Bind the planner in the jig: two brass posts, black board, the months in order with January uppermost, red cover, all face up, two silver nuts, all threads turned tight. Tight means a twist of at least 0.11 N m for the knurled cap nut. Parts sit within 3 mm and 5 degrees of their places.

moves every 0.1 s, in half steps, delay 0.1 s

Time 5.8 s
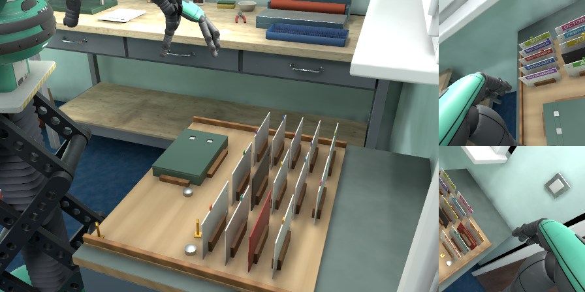C531 R472530378501600501600499506096t515488623i521606624m504606625r487607622l472604602e374522362 L483578488500600501400500493096t515512623i521394624m504394625r487393622l472396602e440507569

hold
Ri499500500m500495500r500499500
Ri497500500m500471496r500482501l500495503
Ri496500500m501447477r501452490l503467506
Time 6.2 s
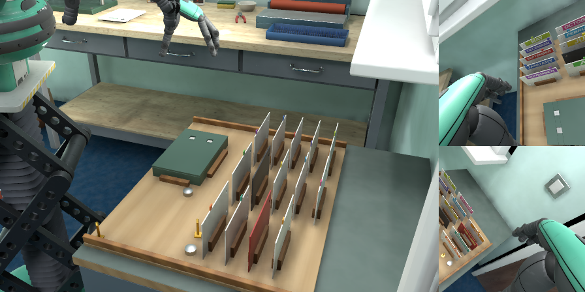C531 R471530378501600500600499506096t515488623i520606624m504602625r487605622l472604602e374522362 L482578489500600501400500493096t515512623i521394624m504394625r487393622l472396602e440507568

Ri495500500m502449460r502439461l507440489
Rm502471456r502458450l507444459
Rl502473455
Rm500499490r501498482l501496474
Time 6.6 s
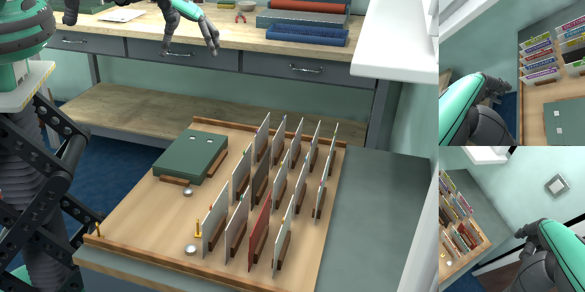C531 R471530378501600500600499506072t515488623i515605624m506545580r489541578l479538578e374522362 L482578489500600501400500493096t515512623i521394624m504394625r487393622l472396602e440507568

Rm500499497
Rr500500498l501500498
Rr500500498
Rl500500498
Rl500500498
Rt506507502i506498501
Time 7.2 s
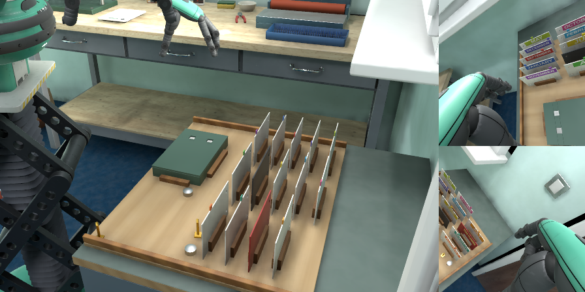C531 R471530378501600500600499506071t515488623i515605624m506543574r490540567l479539562e374522362 L482578489500600501400500493096t515512623i521394624m504394625r487393622l472396602e440507568

R500500500t505513502i507491503
Rt503527504i506486504
Rt500529502i502485503
Rt501526499i500485502
